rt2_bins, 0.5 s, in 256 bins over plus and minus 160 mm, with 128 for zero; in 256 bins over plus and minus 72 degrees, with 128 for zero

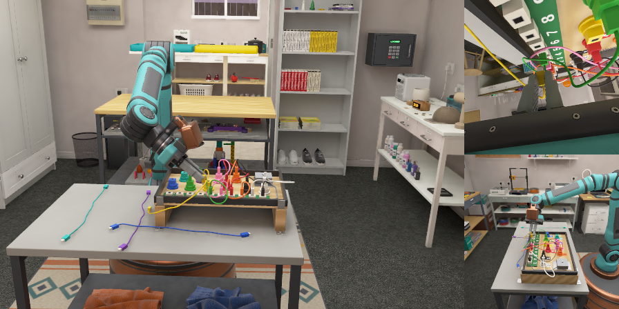R 572 455 146, -20 75 -63, -96 -26 0, 12. Camera 1610 1023 568, -87 -39 -29, -42 91 2

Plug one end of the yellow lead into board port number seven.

0 128 128 121 130 128 133 254
